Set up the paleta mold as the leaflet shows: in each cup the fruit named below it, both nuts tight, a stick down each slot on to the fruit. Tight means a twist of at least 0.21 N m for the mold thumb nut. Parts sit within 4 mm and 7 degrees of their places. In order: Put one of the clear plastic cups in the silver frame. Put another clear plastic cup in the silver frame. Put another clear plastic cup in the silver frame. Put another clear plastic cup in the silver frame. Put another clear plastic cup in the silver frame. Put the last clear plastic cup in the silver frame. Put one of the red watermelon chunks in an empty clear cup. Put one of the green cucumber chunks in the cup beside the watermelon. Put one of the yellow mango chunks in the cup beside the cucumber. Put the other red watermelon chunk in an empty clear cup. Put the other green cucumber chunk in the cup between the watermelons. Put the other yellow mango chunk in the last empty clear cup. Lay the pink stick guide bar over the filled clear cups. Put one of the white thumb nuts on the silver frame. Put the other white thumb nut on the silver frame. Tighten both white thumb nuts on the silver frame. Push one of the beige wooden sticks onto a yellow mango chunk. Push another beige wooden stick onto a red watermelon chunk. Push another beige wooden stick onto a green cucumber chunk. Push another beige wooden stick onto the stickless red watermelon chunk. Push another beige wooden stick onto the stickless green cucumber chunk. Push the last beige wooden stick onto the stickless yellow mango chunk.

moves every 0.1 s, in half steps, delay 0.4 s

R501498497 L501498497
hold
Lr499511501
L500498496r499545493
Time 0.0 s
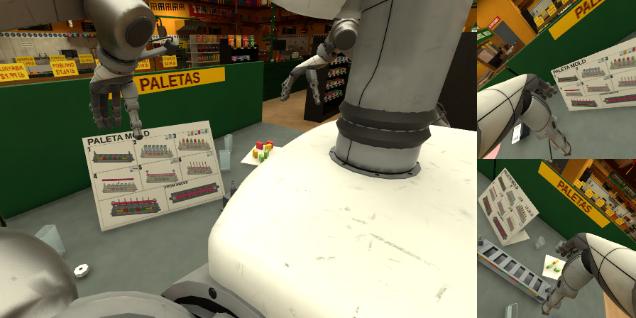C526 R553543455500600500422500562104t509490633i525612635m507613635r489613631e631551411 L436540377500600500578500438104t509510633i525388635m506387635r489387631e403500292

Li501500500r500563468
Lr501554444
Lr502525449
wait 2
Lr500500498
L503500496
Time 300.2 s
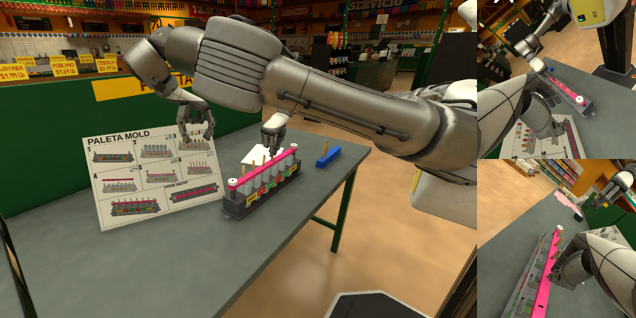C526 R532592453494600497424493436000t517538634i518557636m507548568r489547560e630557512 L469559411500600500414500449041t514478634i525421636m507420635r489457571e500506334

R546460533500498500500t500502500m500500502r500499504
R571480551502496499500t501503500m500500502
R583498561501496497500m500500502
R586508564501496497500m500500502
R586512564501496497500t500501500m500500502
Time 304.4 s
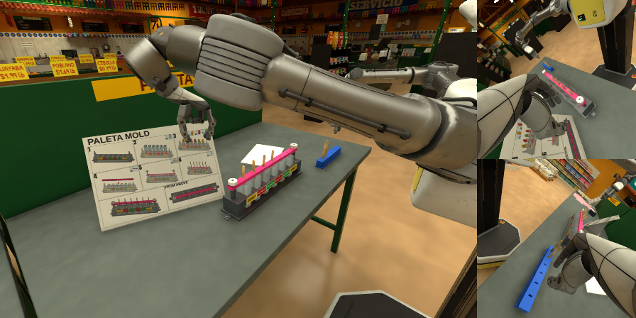C526 R621595522500600500433500426011t515531634i517570635m507547580r489544571e714532510 L470559411500600500414500449041t514478634i525421636m507420635r489457571e500505334

R501500497
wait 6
R504496498
hold
hold
hold
R499500498498498501500
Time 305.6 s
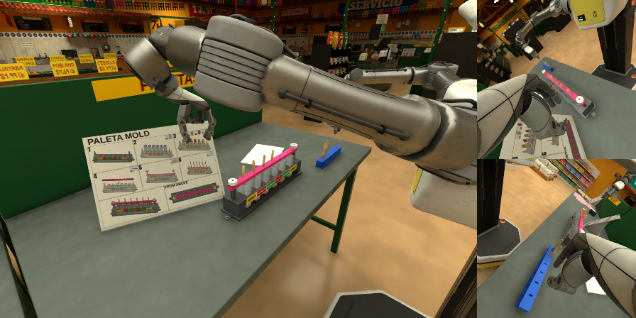C526 R620595522500600500433500426011t515531634i517570635m507547580r489544571e714533510 L470559411500600500414500449041t514478634i525421636m507420635r489457571e500506334

hold
R499498498500500500500
R501498497
hold
hold
hold
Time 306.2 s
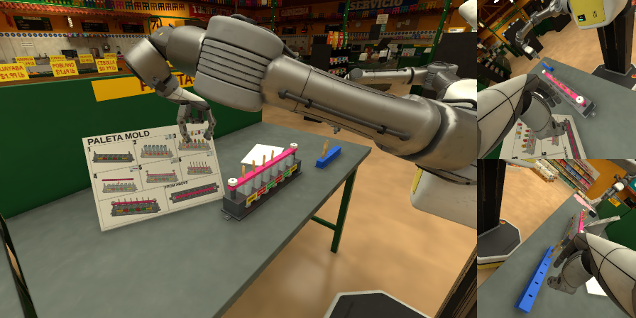C526 R620595522500600499433499425011t515531634i517570635m507547580r489544571e714533511 L470559411500600500414500449041t514478634i525421636m507420635r489457571e500506334

R502498499502502499500
hold
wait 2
R501498497
hold
hold
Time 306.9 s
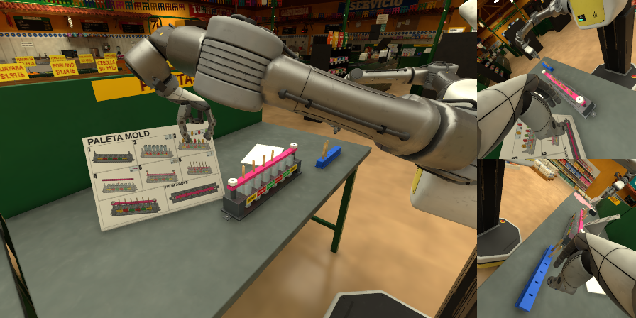C526 R620595522500600500433500426011t515531634i517570635m507547580r489544571e714532510 L470559411500600500414500449041t514478634i525421636m507420635r489457571e500506334

R501498497499498503500
hold
R501498497
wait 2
R499498498502500499500
R500498500501502497500
hold
R501498497
hold
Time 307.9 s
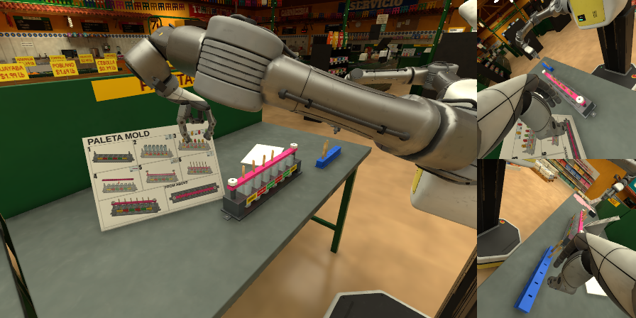C526 R620595522499600500433499426011t515531634i517570635m507547580r489544571e714533510 L470559411500600500414500449041t514478634i525421636m507420635r489457571e500506334

hold
hold
R503498496501498502500
hold
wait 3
R500498500500502500500
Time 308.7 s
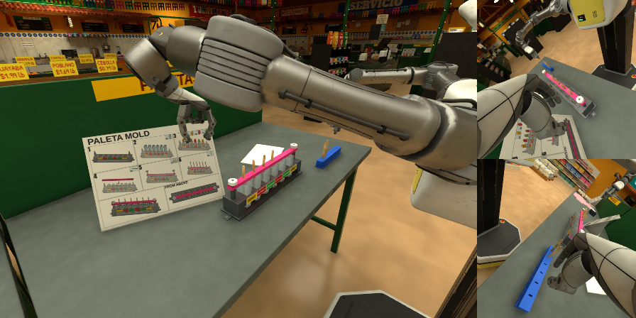C526 R620595522500600500433500426011t515531634i517570635m507547580r489544571e714533510 L470559411500600500414500449041t514478634i525421636m507420635r489457571e500506334

hold
hold
hold
R503498496499500498500
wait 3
R491496487
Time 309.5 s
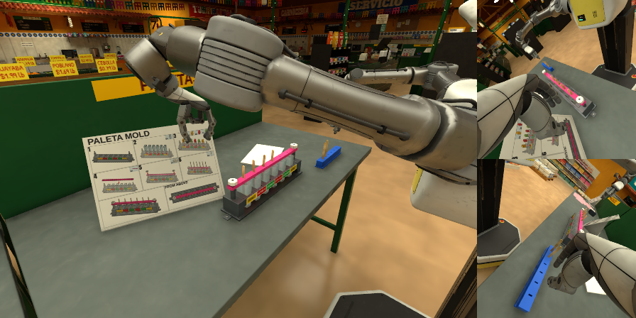C526 R620595523500600500433500426011t515531634i517570635m507547580r489544571e714532510 L470559411500600500414500449041t514478634i525421636m507420635r489457571e500506334

R477494473
R463492458
R452492446
R443490432501500502500
R438490426
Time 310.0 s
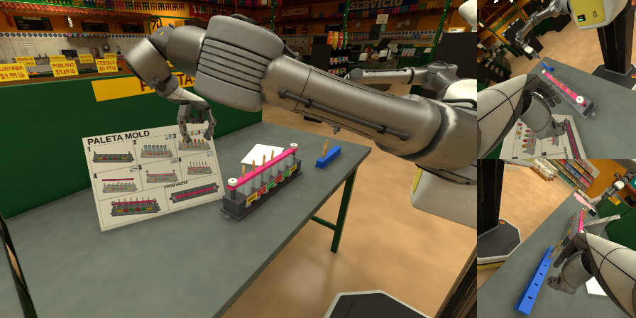C526 R619595521501600500433500426011t515531634i517570635m507547580r489544571e714533511 L470559411500600500414500449041t514478634i525421636m507420635r489457571e500506334

R442496431
R450500442
R467508461e467516514
R484512477
R495508489
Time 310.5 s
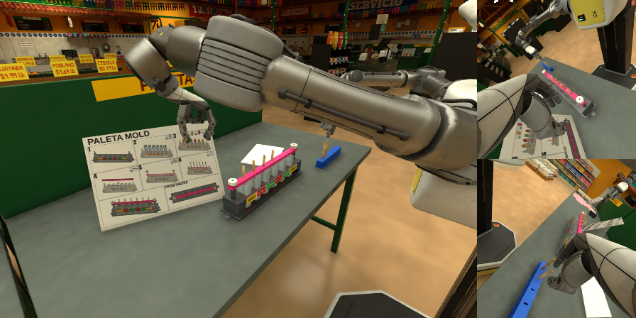C526 R604593504501600500433501426011t515531634i517570635m507547580r489544571e706538515 L470559411500600500414500449041t514478634i525421636m507420635r489457571e500506334

hold
hold
hold
hold
R502508499500496500500t500501500i500499500
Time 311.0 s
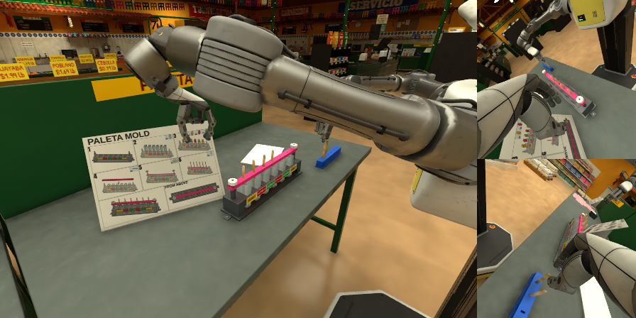C526 R597595497500600500433500426011t515531634i517570635m507547580r489544571e699541517 L469559411500600500414500449041t514478634i525421636m507420635r489457571e500506334

R504518498500492500500t501504500i500495500
R504524498
R504526498t500504500i500495500
R502522499t501504500i501495500
R502516499i501495500
Rt501504500i501495500
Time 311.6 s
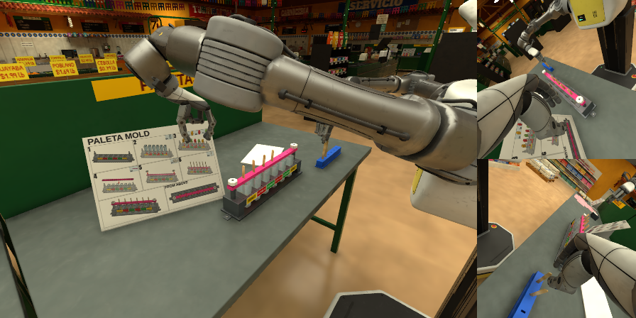C526 R598597497500600500435500424010t516532634i517569635m507547580r489544571e699543517 L469559411500600500414500449041t514478634i525421636m507420635r489457571e500506334

Rt500503500i500495500
Rt500503500i500495500
Rt500504501i500495500
Rt501504500
Rt500501500
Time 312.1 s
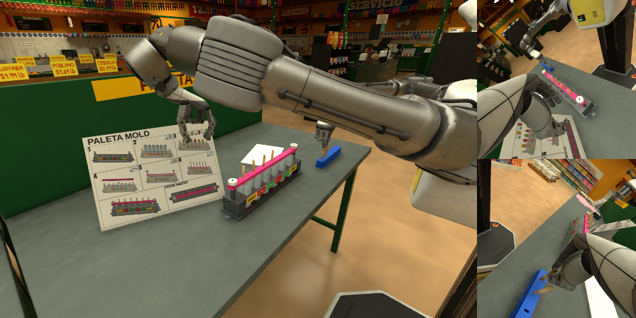C526 R598603497500600500435500424000t517538634i518561636m507547580r489544571e699545517 L469559411500600500414500449041t514478634i525421636m507420635r489457571e500506334

R502486499t500504498i501494498
R502470499t501509496i502491497m500500497r500500497
R501462497t502513495i502490496
R500458496t501514495m500500496r500500497
R494458483t502513496i501492497m500500497r500500497
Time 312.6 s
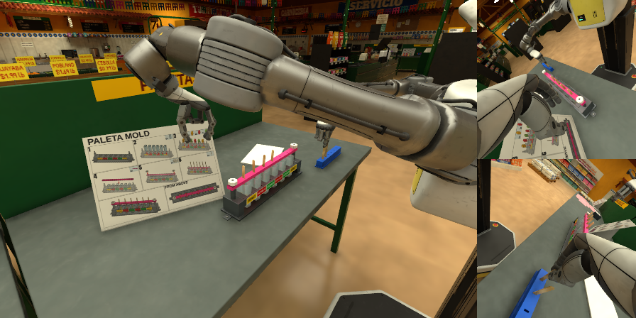C526 R598603497500600500435500424000t517541635i518556636m507547580r489544571e699545517 L469559411500600500414500449041t514478634i525421636m507420635r489457571e500506334

R483458466t502513496i501493497m500500497r500500497
R470462441499500503500t502513496m500500497r500500497
R458464421t502513496m500500497r500501497
R449466412496500502500e432508516
R443466414496502502500i501494498m500500497r500501497
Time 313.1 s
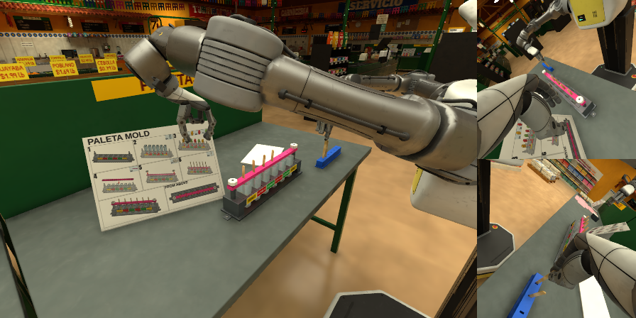C526 R597593496500600500435500424000t517540634i519553635m507547575r489544567e698541517 L470559411500600500414500449041t514478634i525421636m507420635r489457571e500506334

R433466422497502504500
R424466433497502504500m500500497r500501498
R414466449496502504500
R406466465t502513496m500501498r500501499
R401468481497502504500
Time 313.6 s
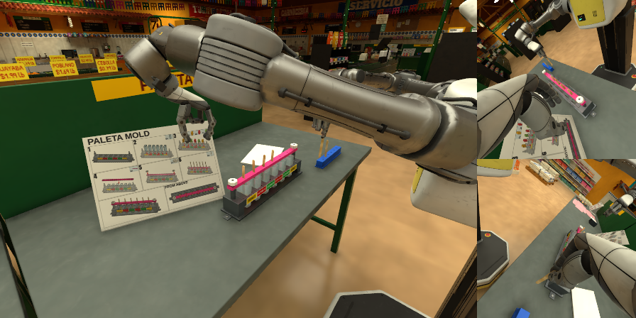C526 R585583476499600499435498424000t517540635i519553635m507547571r489545563e683542521 L469559411500600500414500449041t514478634i525421636m507420635r489457571e500505334

R401472494497502504500
R409478501
R423486503498502505500e430498482
R447498502e455502487
R471508504e473506491
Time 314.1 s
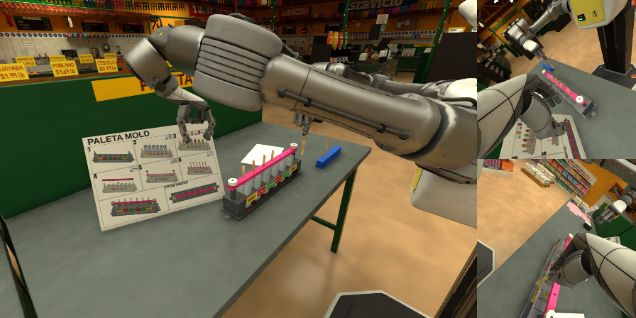C526 R560575464497600496434495425000t517541634i519554635m507548568r489546561e654544521 L469559411500600500414500449041t514478634i525421636m507420635r489457571e500505334

R488508504
hold
hold
hold
hold
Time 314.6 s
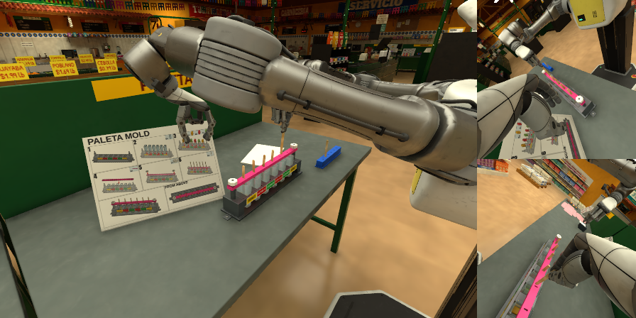C526 R541573464496600495433493426000t517541634i519554635m507548568r489546561e638543517 L469559411500600500414500449041t514478634i525421636m507420635r489457571e500506334

hold
R505498502
R506498504
Rt504513496
hold
hold
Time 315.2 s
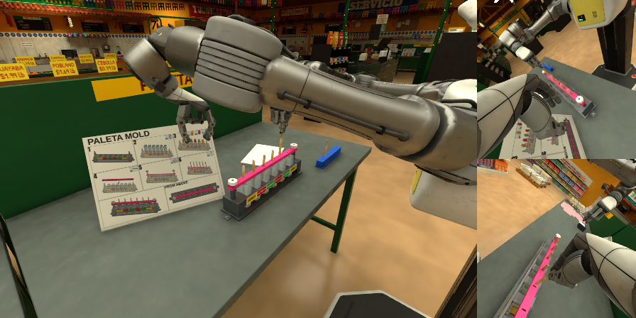C526 R541573464495600495433493426000t517541634i519554635m507548568r489546561e638544517 L469559411500600500414500449041t514478634i525421636m507420635r489457571e500506334

R502498499500508500500t504513496
R503500501499518498500t504513496
R503500501497522499500t504513495
R503500501498520501500t504513495
R503500501500512500500t504513495
R503502501t504512496
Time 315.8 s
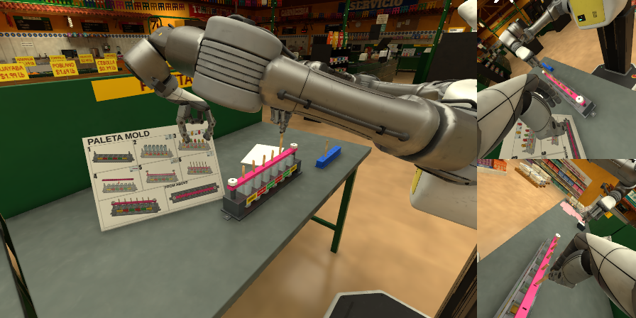C526 R541573464495600495431493428000t517541634i519554635m507548568r489546561e639544517 L469559411500600500414500449041t514478634i525421636m507420635r489457571e500506334

Rt504512496
Rt504513496
Rt504513496
Rt505513496
R503500501t505513496
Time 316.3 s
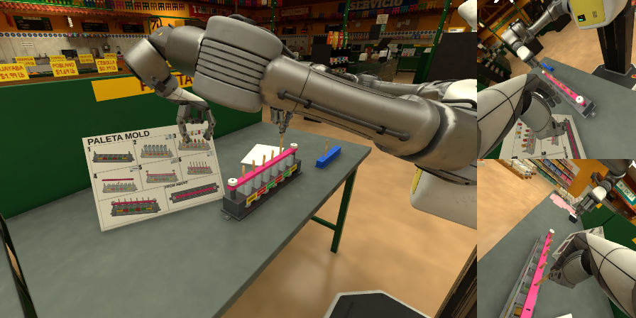C526 R541574465495600495422493438000t517542634i519554635m507548568r489546561e641544518 L469559411500600500414500449041t514478634i525421636m507420635r489457571e500506334

R500500500t505513496
R499502498t505513496
R501502497t505513495
R502504499t505513495
R502506499t505513495
R503508501t505513496
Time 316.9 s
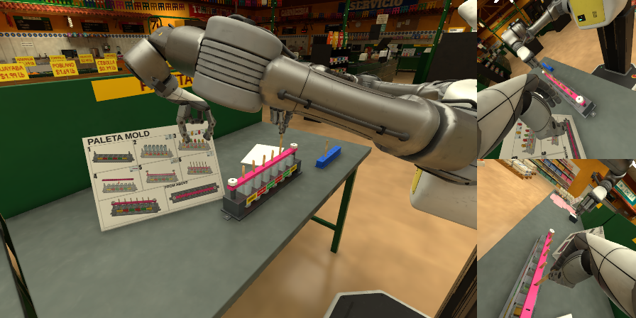C526 R541574465495600495422493438000t517542634i519554635m507548568r489546561e641544518 L469559411500600500414500449041t514478634i525421636m507420635r489457571e500506334

R504508500t505513496
R504506498t505513496
Rt505513496
Rt505513496
Rt505513496
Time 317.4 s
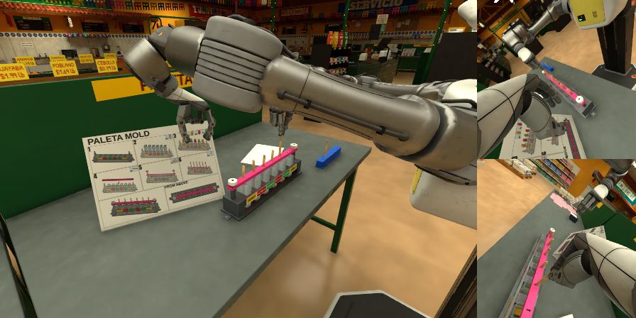C526 R540576464495600495422493438000t517542634i519554635m507548568r489546561e640545518 L469559411500600500414500449041t514478634i525421636m507420635r489457571e500506334

Rt505513495
R503500501t505513495
R503508501t505513495
R504520498t505512496
R504532498499502498500t505512496
R504542498t505513496
R504546498t505513496
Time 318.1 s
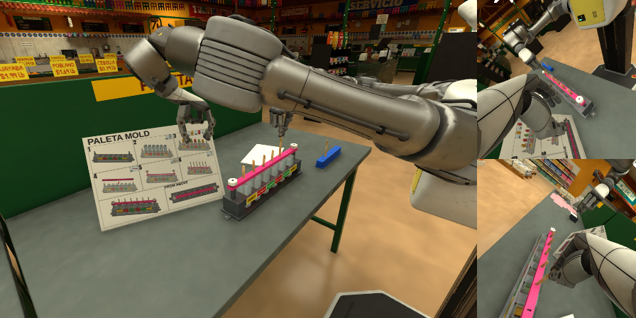C526 R540577464495600495422493438000t517542634i519555635m507548568r489546561e641546518 L469559411500600500414500449041t514478634i525421636m507420635r489457571e500506334

R502544499t505513496
R502534499t505513496
R502522499t505513496
R504512500t505513496
R504506500t505513496
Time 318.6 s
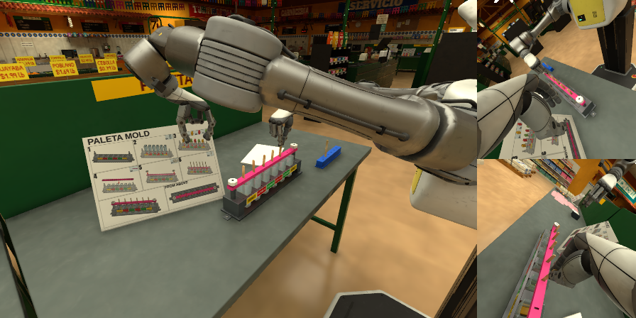C526 R541588464496600494422493438000t517542634i519555635m507548568r489546561e641551517 L469559411500600500414500449041t514478634i525421636m507420635r489457571e500506334

R501504502t505512496
R499504503t505512496
R499504503t505512496
R500502504t505512496
R500502504t505512496
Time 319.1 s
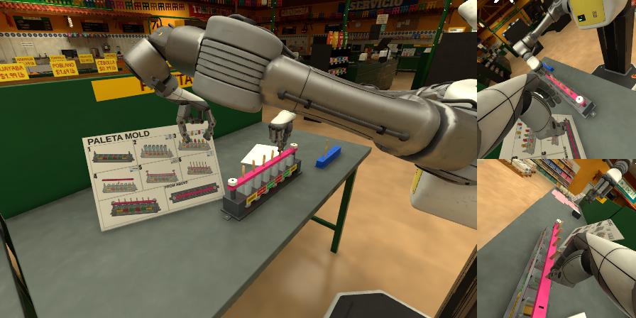C526 R540592464496600494422493438000t517542634i519555635m507548568r489546561e642555517 L469559411500600500414500449041t514478634i525421636m507420635r489457571e500506334

Rt505512496
Rt505512496
Rt505512496
Rt505512496
Rt505512496
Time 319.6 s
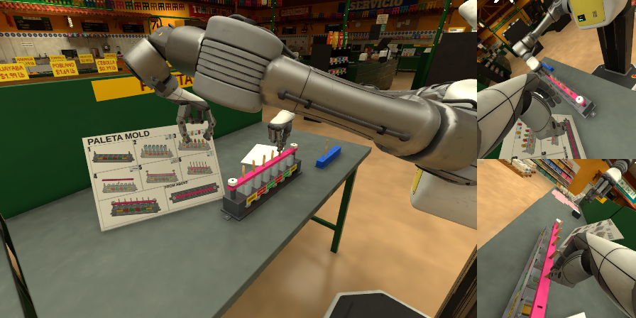C526 R540592464496600494422493438000t517542634i519555635m507548568r489546561e641555517 L469559411500600500414500449041t514478634i525421636m507420635r489457571e500506334

Rt505512496
Rt505512496
Rt505512496
Rt505512496
Rt505512496
Rt503508497i500494498
Rt501502500i500499500
R503500501t500499500i500501500
hold
Rt500500499i500501500
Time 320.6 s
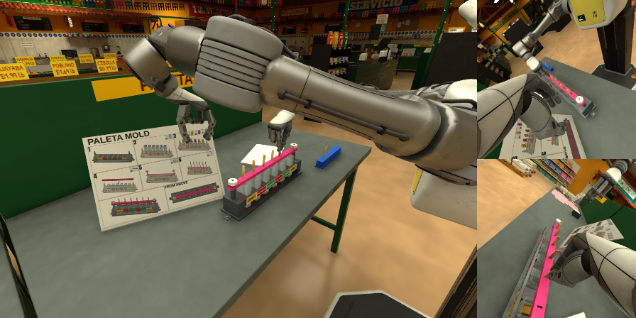C526 R540592465496600494422493438000t517542634i519555635m507548568r489546561e641555517 L469559411500600500414500449041t514478634i525421636m507420635r489457571e500506334

R503498501t500500499i500503501
Rt500498499i500506501
R502496499t499494500i498513501m500499505r500499504
R502492499t498490500i497515500m500498508r500499506
R502480499t498491500i497515500m500499509r500499506
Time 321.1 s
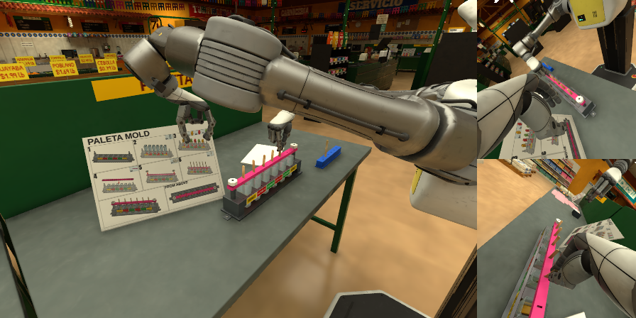C526 R540592465496600494422493438000t517539635i519554635m507548568r489546561e641555517 L469559411500600500414500449041t514478634i525421636m507420635r489457571e500506334

R504468500t499495500i499506499r500499506
R511456504t500499500m499501504r500499505
R523452511502498499500t500502500
R548464527502496499500m500500502r500499502
R571484543502494499500e567480518
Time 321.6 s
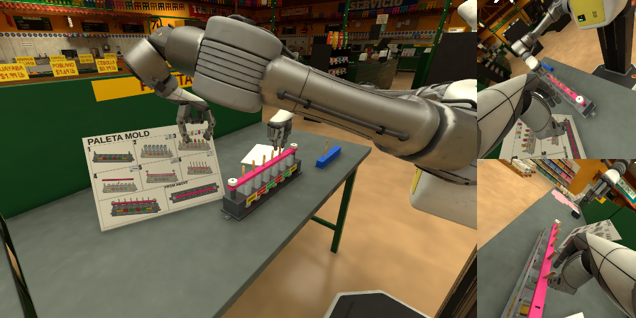C526 R540590465496600494422493438014t515529634i516571636m507547576r489545567e641554517 L469559411500600500414500449041t514478634i525421636m507420635r489457571e500506334

R583500550502492499500t500501500m500500501
R587510552501492497500
R587516552501492497500
R587516552501492497500
R587518552503492496500
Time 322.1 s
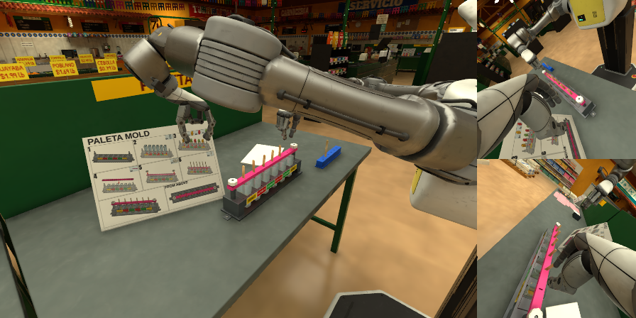C526 R551582472496600496424494436012t515530634i517570635m507547579r489543571e650547520 L469559411500600500414500449041t514478634i525421636m507420635r489457571e500505334

R587518552503492496500
R586516551503492496500
R586516551501492497500e577480488
R586518551501492497500
R581520549503492496500
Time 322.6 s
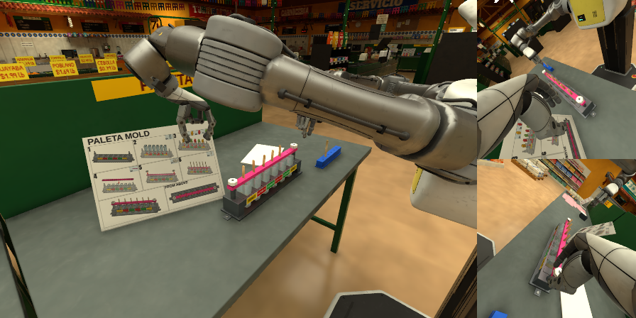C526 R575586486497600498428497430012t515531634i517570635m507547580r489543571e675545522 L469559411500600500414500449041t514478634i525421636m507420635r489457571e500505334

R570522541503492496500
R555522533
R535522520501498497500
R518518509501498497500
R508510503
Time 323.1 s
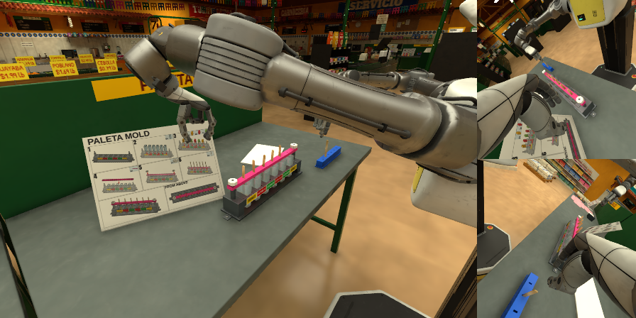C526 R597591500499600500434499425012t515531634i517570635m507547580r489543571e697540518 L470559411500600500414500449041t514478634i525421636m507420635r489457571e500505334

hold
hold
hold
hold
R501498497
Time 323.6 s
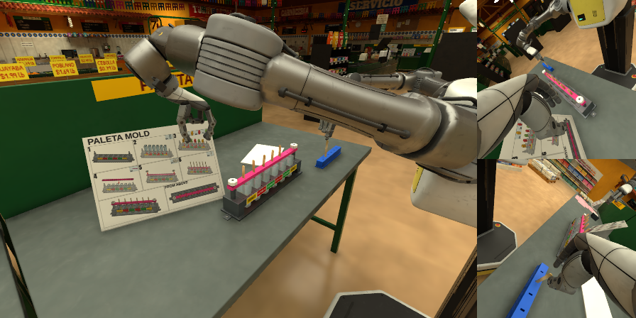C526 R604595504500600500435500424012t515531634i517570635m507547580r489543571e704539515 L469559411500600500414500449041t514478634i525421636m507420635r489457571e500505334

R498498496
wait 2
R500508500500504500500i500499500
R498518501500506500500t500503500i500496500
R497524499t501504500i500495500
R499524498501502502500i500495500
R502522499t501504500i501495500
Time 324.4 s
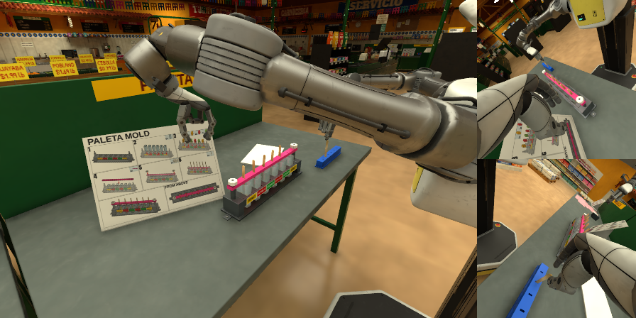C526 R603595504500600500435500424012t515531634i517570635m507547580r489543571e703539516 L469559411500600500414500449041t514478634i525421636m507420635r489457571e500505334

R502516499t501503500i501495500
R501508497t501503500i501495500
Rt500503500i500495500
Rt500503500i500495500
Rt500504501i500495500
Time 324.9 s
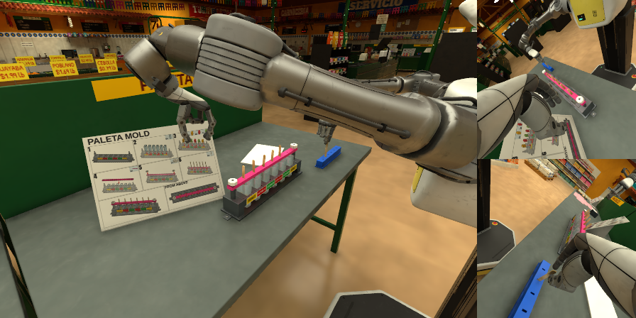C526 R603602504500600500433500426005t516535634i517564636m507547580r489543571e704542516 L469559411500600500414500449041t514478634i525421636m507420635r489457571e500505334

Rt501504500
R502496499t501505500
R502484499t500503499i500497499
R502470499t501508498i501493498m500500499r500500498
R501462497t501512496i502489496m500500496r500500497
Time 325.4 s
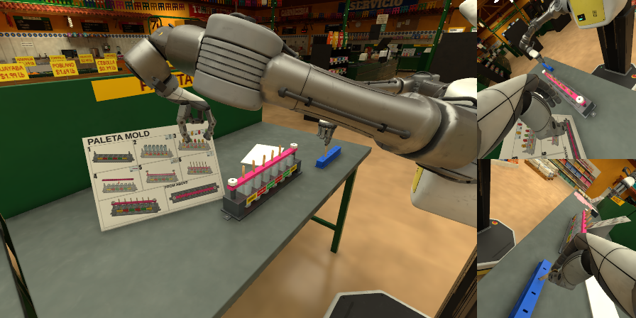C526 R603603504500600500433500426000t517540634i518557636m507547580r489543571e704543516 L469559411500600500414500449041t514478634i525421636m507420635r489457571e500505334

R501458497t501513495i502488496r500500497
R498450496t501514495m500500497r500500497e490478503
R490442494t501513495i502487495m500500497r500500497
R470432481498500501500t501512496m500500497r500500497
R451426469
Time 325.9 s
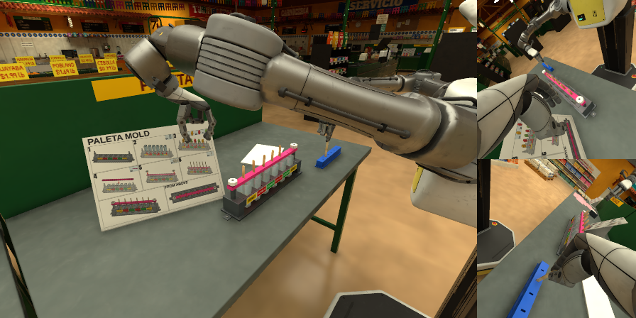C526 R603598504500600500433500426000t517541635i518555635m507547578r489543570e704540515 L470559411500600500414500449041t514478634i525421636m507420635r489457571e500505334

R432438458496500502500t501513496m500500497r500501497
R417450452
R414458449496500502500t501513496m500500497r500501497e404506519
R413460448497500504500t501513496m500500497r500501498
R413460448498500505500
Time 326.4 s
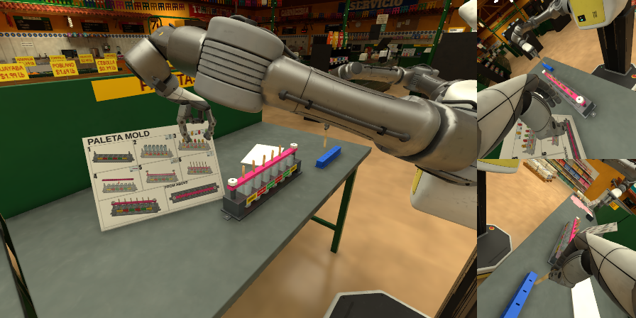C526 R596581500499600500433499426000t517542634i518555635m507547573r489543565e698536517 L470559411500600500414500449041t514478634i525421636m507420635r489457571e500506334

R415462447497500504500t501513496m500501498r500501498
R413470448497500504500
R414482449497500504500
R429506457498500505500
R451530469
